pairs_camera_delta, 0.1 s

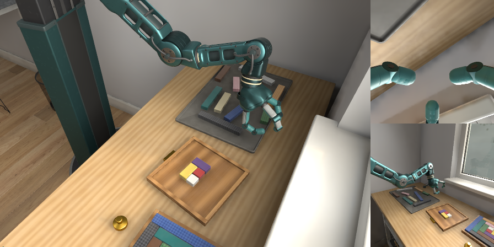R 266 18 858, 53 82 20, 79 -40 -46, 48, tips 0 -32 136, 28 16 137, -28 16 136. Base. Camera 1473, 0 -71 -70

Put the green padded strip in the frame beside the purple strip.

position x=+25 y=-22 z=+30 rotation rx=-2.5 ry=-18.8 rz=-9.5 thumb thumb_x=+0 thumb_y=-1 thumb_z=+0 index index_x=+0 index_y=+0 index_z=+0 middle middle_x=-1 middle_y=+0 middle_z=+0 | base forward=+0 left=+0 turn_left=+0.0
